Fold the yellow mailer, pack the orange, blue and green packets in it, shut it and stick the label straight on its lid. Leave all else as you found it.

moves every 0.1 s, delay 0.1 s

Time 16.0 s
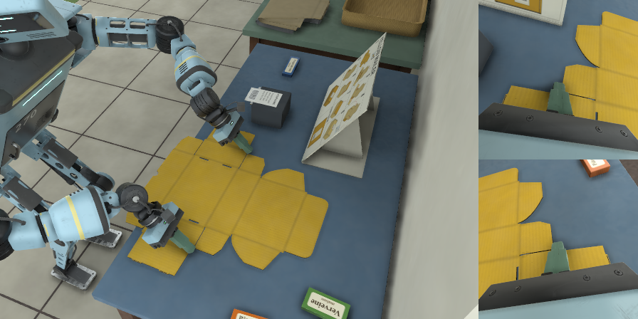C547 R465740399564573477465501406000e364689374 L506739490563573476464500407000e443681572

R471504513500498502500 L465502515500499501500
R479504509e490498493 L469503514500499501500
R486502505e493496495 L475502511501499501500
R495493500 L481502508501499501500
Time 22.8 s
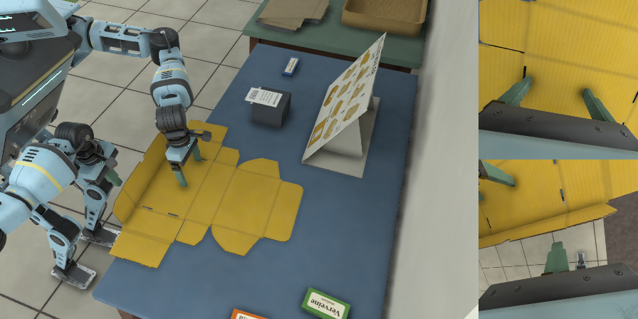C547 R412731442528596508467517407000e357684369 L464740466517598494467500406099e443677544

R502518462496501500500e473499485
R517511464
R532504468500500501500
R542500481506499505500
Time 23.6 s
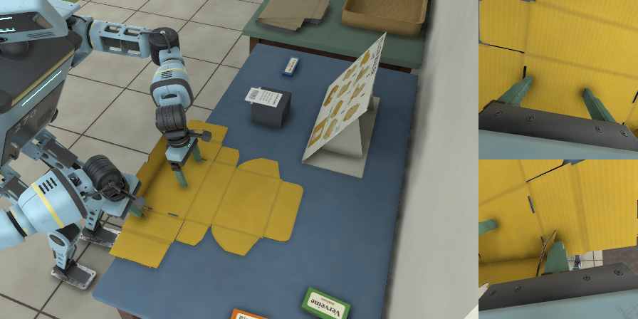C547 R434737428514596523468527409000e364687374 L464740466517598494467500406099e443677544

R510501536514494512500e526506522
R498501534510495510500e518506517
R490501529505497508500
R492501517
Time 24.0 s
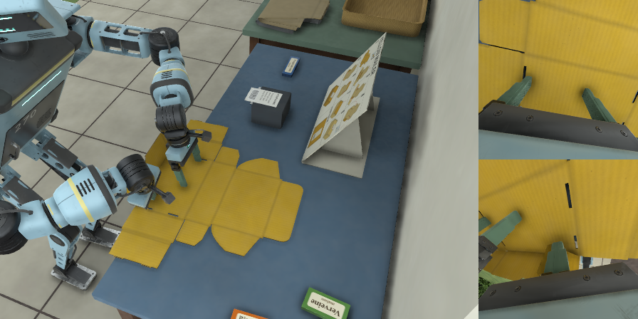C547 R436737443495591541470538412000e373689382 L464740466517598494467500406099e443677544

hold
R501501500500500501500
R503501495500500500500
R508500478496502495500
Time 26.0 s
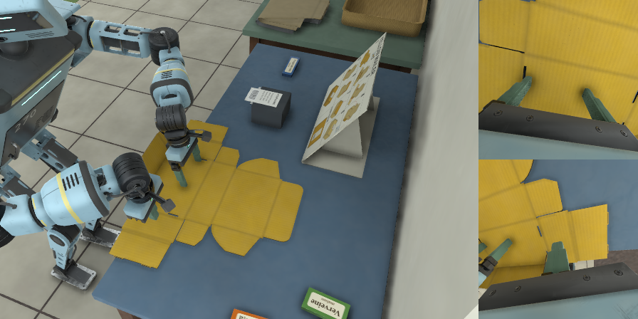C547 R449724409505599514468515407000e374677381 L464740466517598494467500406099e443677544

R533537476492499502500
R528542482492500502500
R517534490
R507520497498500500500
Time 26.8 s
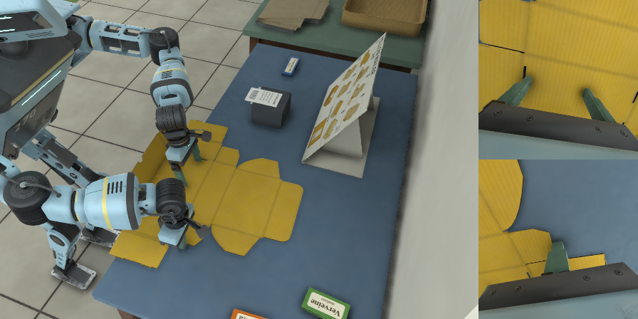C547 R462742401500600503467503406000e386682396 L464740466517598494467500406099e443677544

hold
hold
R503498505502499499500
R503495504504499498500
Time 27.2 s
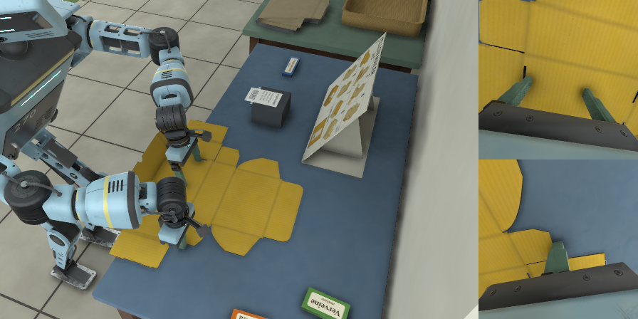C547 R463742401500600502467502406000e386681396 L464740466517598495467500406099e443677544

R503492504508499497500
R503490505511500496500
R504489507513500496500
R505489510513499495500
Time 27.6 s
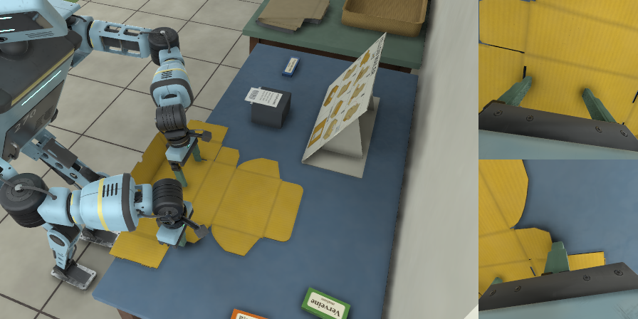C547 R463737402504599513468514406000e383681392 L464740466517598494467500406099e443677544

R507488514512500496500
R508488519510500497500
R511490526506499498500e504496506
R512494532503499499500e508495510
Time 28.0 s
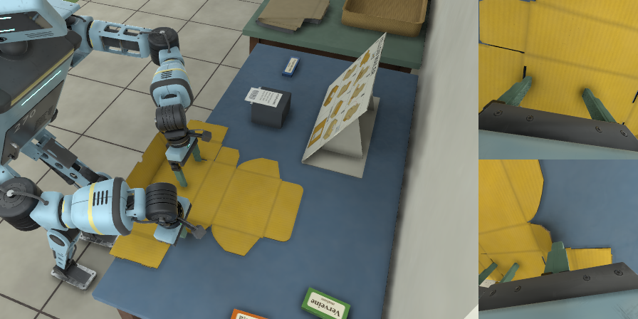C547 R464730406509596527468529410000e383680392 L464740466517598494467500405099e443677544

R514501537 L499515500500501501500
R514511536
R513522533
R512521528
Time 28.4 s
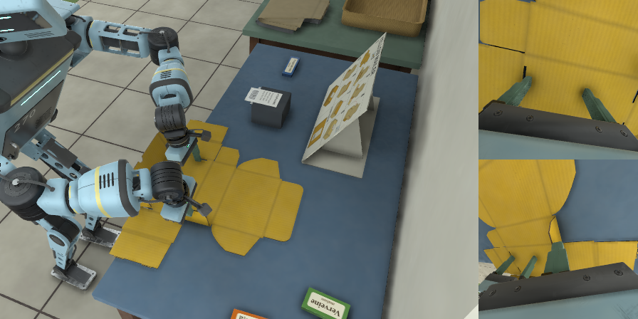C547 R469729420509595529469531410000e388680399 L464740466518598494467500405099e443677544

R509515521
R507516515
R505516510
R503513506
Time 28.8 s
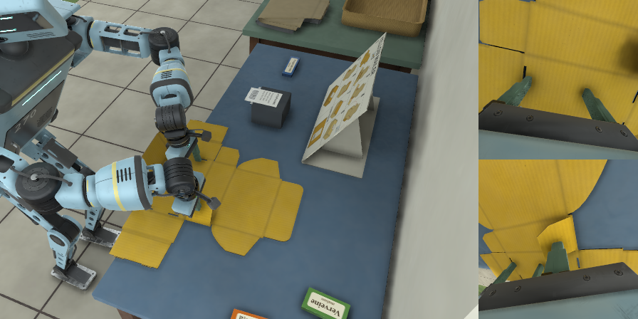C547 R472736429510595529470531410000e391683404 L464740466517598494467500405099e443677544

R502508502
hold
hold
R501498497499500500520
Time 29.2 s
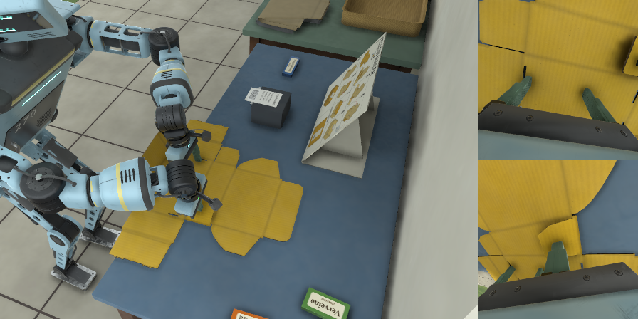C547 R472738430510595529469531410000e391684405 L464740466517598494467500405099e443677544

R501484489494501499500
R500468480488502499540
R500460476484501499527e498468493
R501463477483501499500
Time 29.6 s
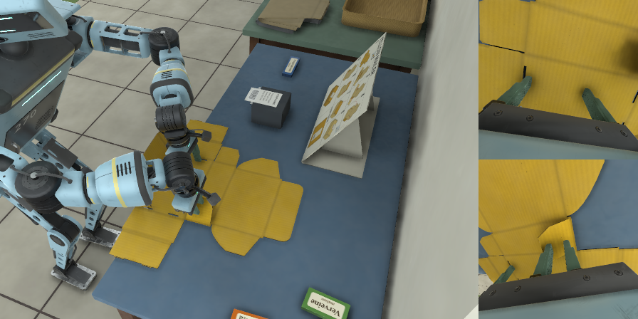C547 R472728424512598517468520407036e390675402 L464740466517598494467500405099e443677544

R501479483486501501500
R501497490489500503500
R502511495493500501500
R503518499497500498480
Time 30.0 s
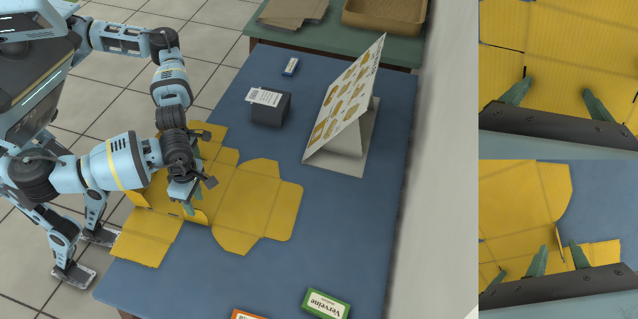C547 R472721418511599497468501405042e391671404 L464740466517598494467500405099e443677544

R504522501499500498500
R505519503
R503512503
hold
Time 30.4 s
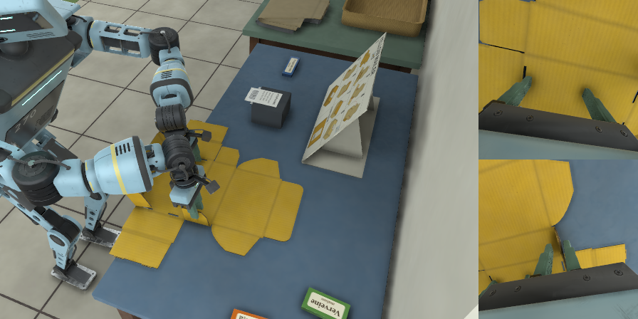C547 R473729419513599495468500405022e391675404 L464740466517598494467500405099e443677544

hold
R502502500500500500478
R502502500
hold
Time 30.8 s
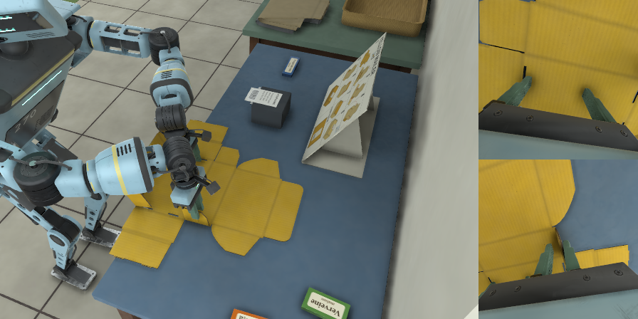C547 R473729419513599495468500405006e391675404 L464740466517598494467500405099e443677544

hold
hold
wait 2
R497498500500501501505
R492495502
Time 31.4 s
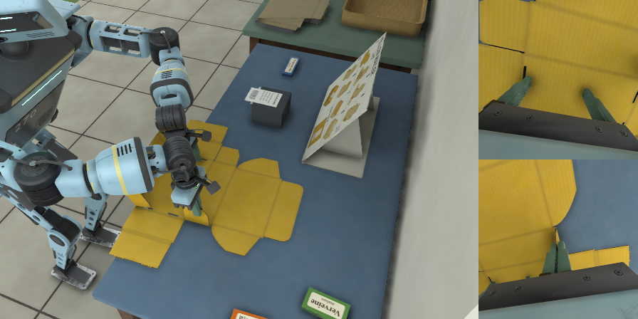C547 R473729419514599496468500405002e391675403 L464740466517598494467500406099e443677544

R486491504
R482490506500500501505
R479491508e489492482 L501515501
R477494509
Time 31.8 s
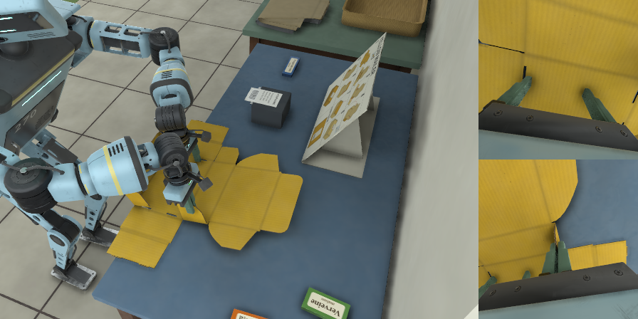C547 R467726420514599495467500406003e386673396 L464740466517598494465500406099e443677544

R476498510
R476501511
R478505511
R479509510
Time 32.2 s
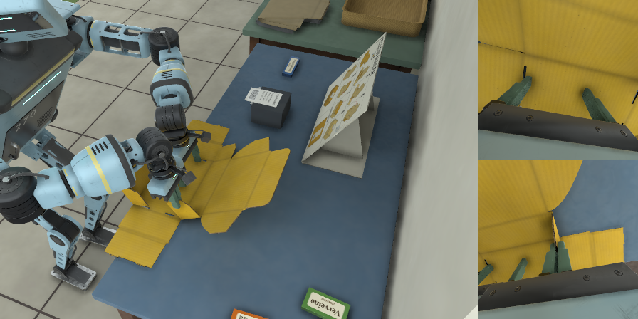C547 R457725424515599494467500406003e381673389 L464740466516598494465500406099e443677544

R481512510501500502500
R482515511501502503500
R486517511501505503500
R489518510502507502500e499505499
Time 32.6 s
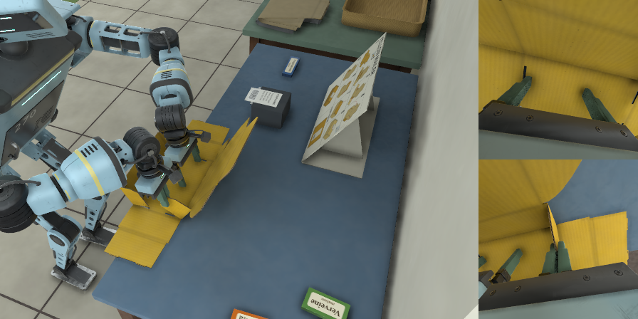C547 R450729427515599493463499407003e379675386 L464740466516598494465500406099e443677544

R492519509502508502500
R496520507502507502500
R502519504502506501500
R505519502502505501500
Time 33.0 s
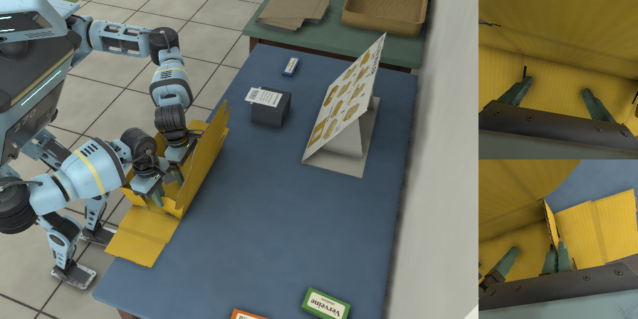C547 R446734430512599491453498412003e380677387 L464740466517598494465500406099e443677544

R506520500
R505521499
R504522498
R503523498
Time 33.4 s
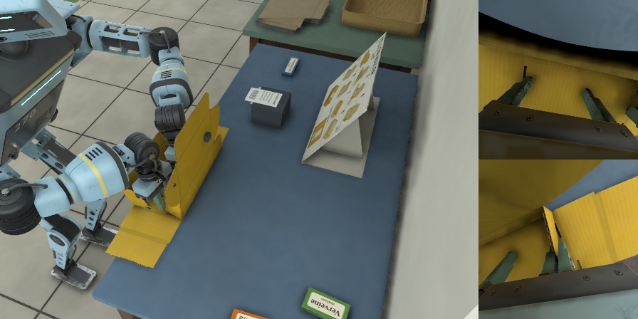C547 R447739431513599493450500413003e380680387 L464740466517598494466500406099e443677544

R503519499
hold
hold
L501503502
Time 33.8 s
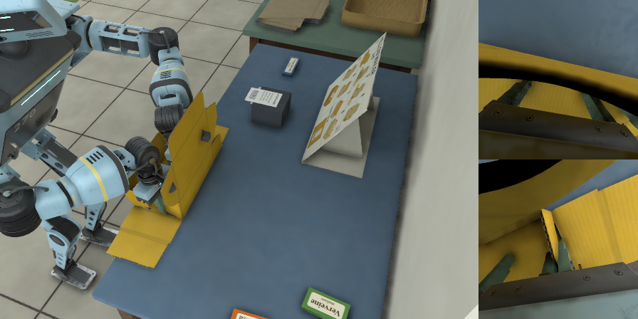C547 R447741431513599493450500413003e380681388 L464740466518598494467500406099e443677544

L501491504500500501460
R502514498500500501500 L501480514500500501460
L500475525500500501460
R502514499 L499479536498500500460
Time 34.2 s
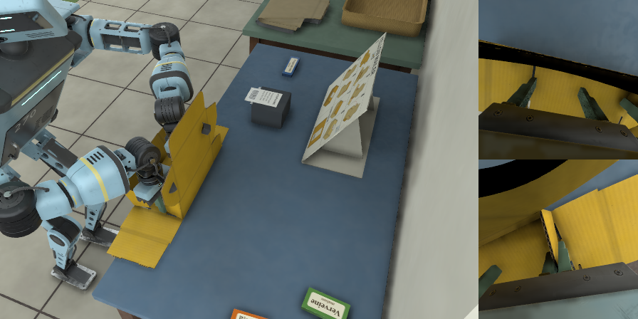C547 R447741431513599493450500413003e380681387 L463733473516598494467500406067e444673551

L499482543497500500460
L498485547497500500460
L497488548497500500460
L496498549497499500462
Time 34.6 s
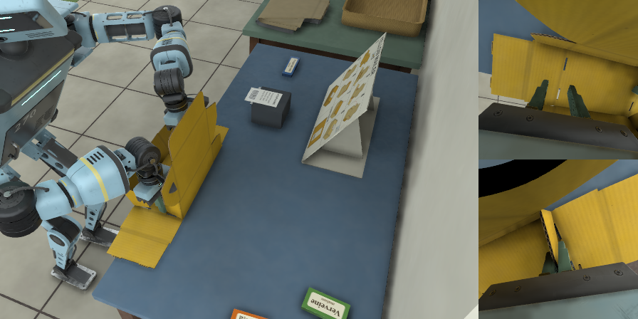C547 R447741431513599493450500413003e380681387 L462725493518598489466496406024e443671575

L495507548497499500500e486502552
L488514544497500500500e483504548
L478517536497500500500
L467518520497500500500
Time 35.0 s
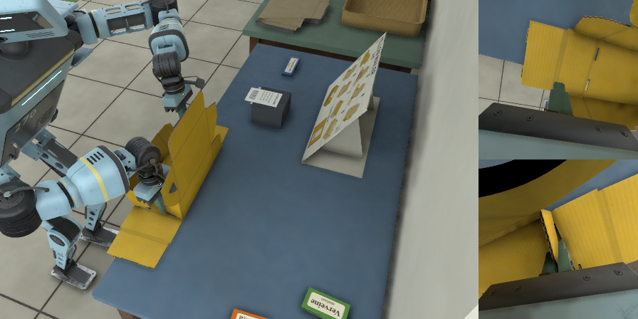C547 R447741431512599493450500413003e380681387 L455730512519597484467491406000e435673597

L461517502497500500500
L465515481497500500500
L476512468497500500500
L508507476e509503481
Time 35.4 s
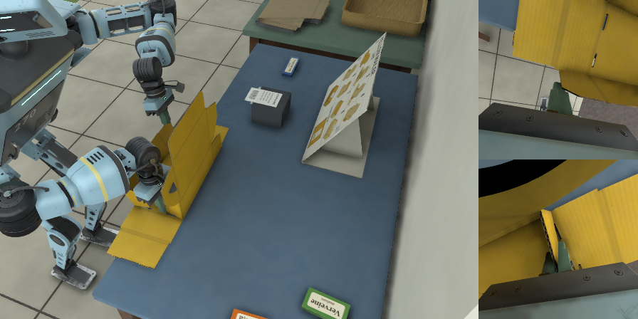C547 R447741431512599493450500414003e380681388 L440736506520596479467487407000e437677594

L537503489499500502500e503497494
L545501487498501508500
L538501475497503515500
L524501462496504519500
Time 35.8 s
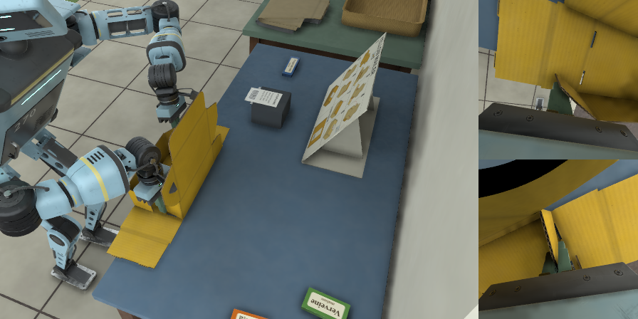C547 R447741431512599493449500414003e380681388 L455736499508597476467480408000e439677587

L510501455494504520500
L496501458495505519500
L485501466497505518500
L477501475499505514500
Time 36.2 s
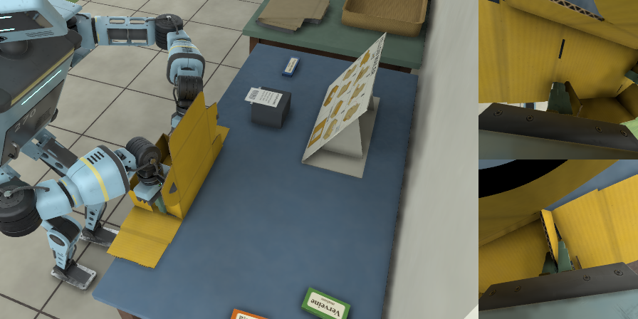C547 R447741431512599493449500414003e380681388 L454736482477593471469465412000e443682570

L475501484501504509500
L484502492502502505500
L495502497
hold
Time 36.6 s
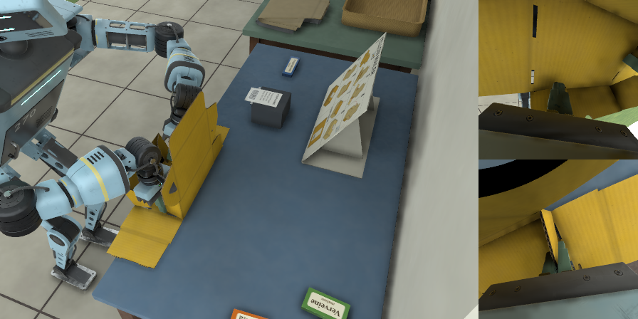C547 R447741431512599493450500414003e380681388 L447736477468591473469463412000e443684565

L505501502500499499500
L520501511499497494500
L534498523500496488500e499488524
L529491535503496485500
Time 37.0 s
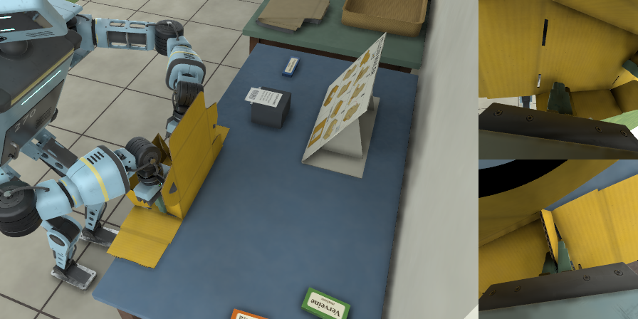C547 R447741431512599493450500414003e380681388 L454736483478593472469466411000e443681571

L515485539505496486500
L506490525504497492500
L503497508
hold
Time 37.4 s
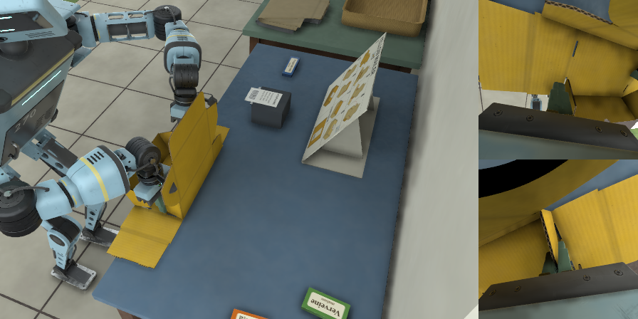C547 R447741431512599493450500414003e380681388 L458731494492597476468474409000e441676580

hold
hold
L501502499
hold
L502503498
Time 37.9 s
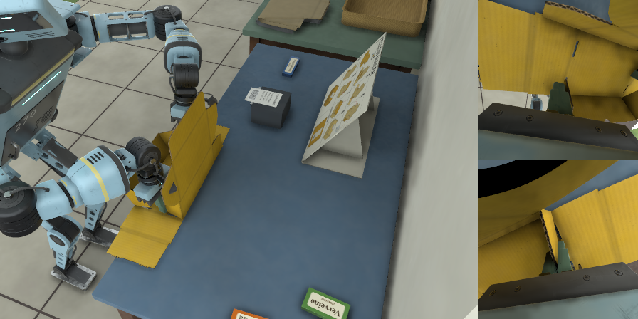C547 R447741431512599493450500414003e380681388 L458731494492597476468474409000e441676580

hold
hold
hold
L518498513494502493500
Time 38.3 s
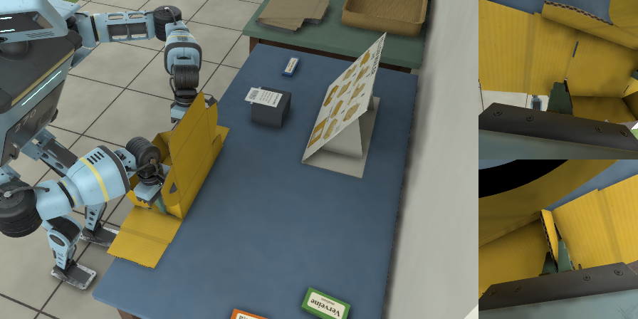C547 R447741431512599493450500414003e380681388 L458731493492597476468474409000e441677580

L535496525487503486500
L544499524485503483500
L547504513485503483500
L548509499485502483500e493511513
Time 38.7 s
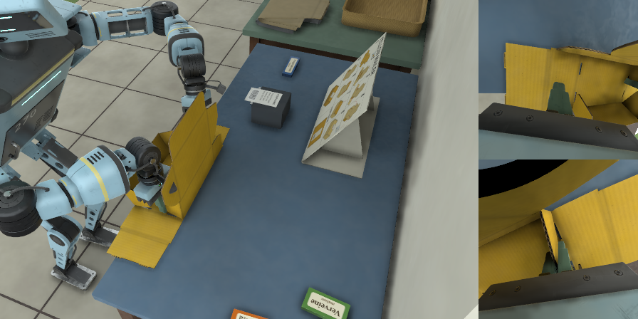C547 R447741431512599493450500414003e380681388 L475731502512589456457465417000e436680595

L547513488485502483500
L538515475485503482500
L525515468486502484500
L499509482492501493500
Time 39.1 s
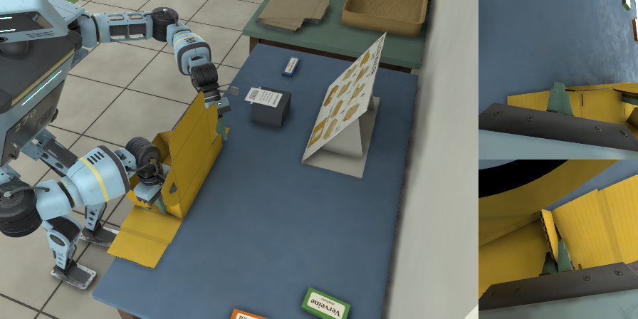C547 R447741431512599493450500414003e380681387 L492735495532572438445461426000e435687594

L470509494500501505500
L456509491509499516500
L452508479516497521500
R502515501500498500505 L458507468521495518500e521484453
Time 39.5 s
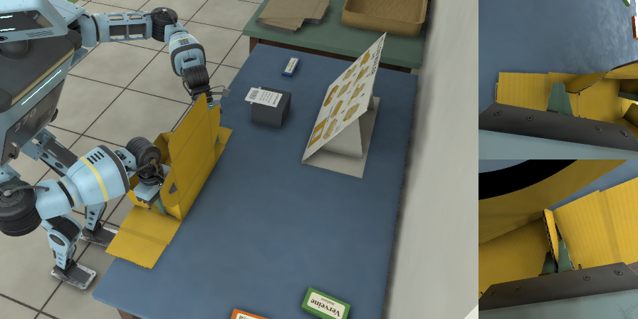C547 R447741430512599493449500414004e380681388 L476737492521582447453461421000e437685592

L468502464525493511500
L480501461524493502500
L492500460519494495500
L505501462514495490500
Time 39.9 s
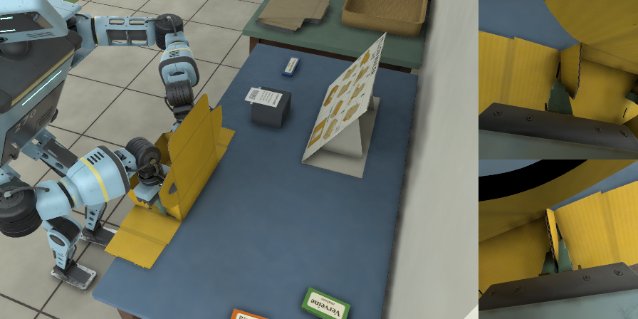C547 R447741430513599493449500414004e380681388 L467737476520596479463487408000e444678563

L513500467510495488500
L511500480505497492500
hold
hold
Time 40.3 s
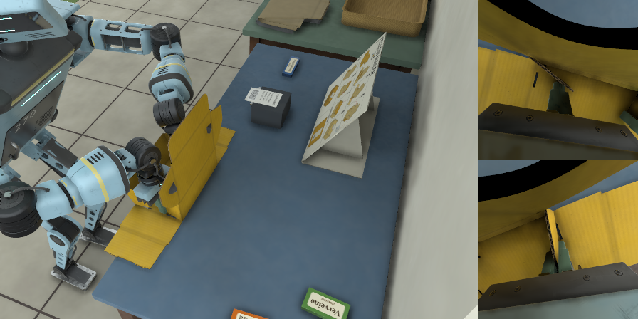C547 R447741430513599493449500414004e380681388 L471737467532594489467500406000e443676549

L500501503499500501500
L492496520495500508500
L486490539490501515500
L494479550484501514500
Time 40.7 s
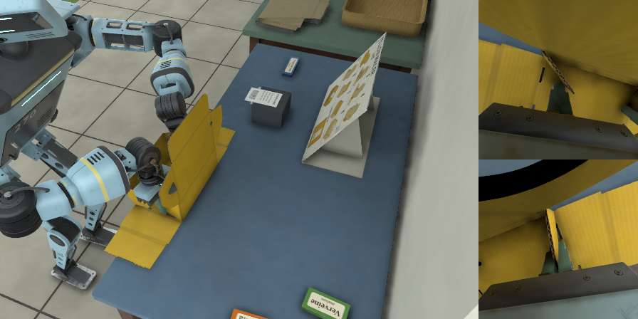C547 R447741430513599493449500414004e380681388 L467734476521596481467489406000e444677562

L501474551482501510500
L490484547491501508500
L473498540502502508500
L464504531508503506500e492492523
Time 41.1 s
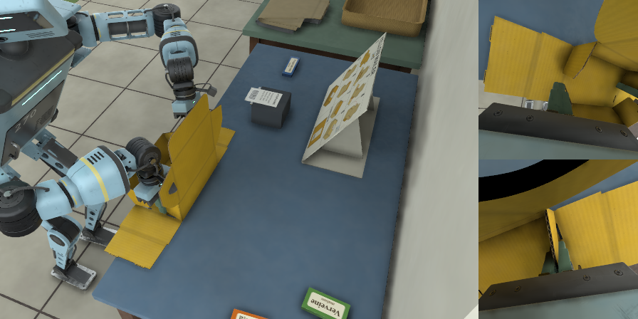C547 R447741430513599493449500414004e380681388 L461727497509594468468472409000e439677589

L465503524510502505500
L478502514507501503500
L493502505
hold
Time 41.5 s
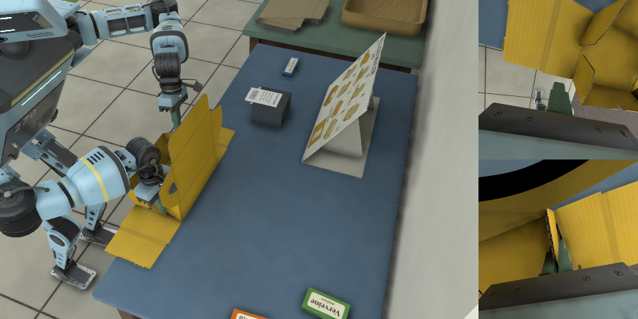C547 R447741430513599493449500414004e380681388 L451728504505597476467479408000e437675592

hold
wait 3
L502500499
hold
hold
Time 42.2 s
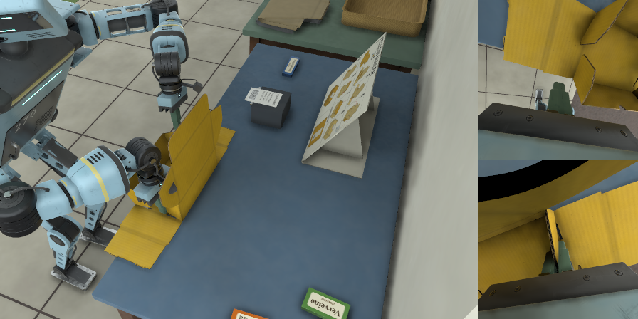C547 R447741430513599493449500414004e380681388 L451727504505597477467479408000e437675592

hold
L491503503498502492500
L479504503496503484500
L471503492496501482500
L469501476496498482500
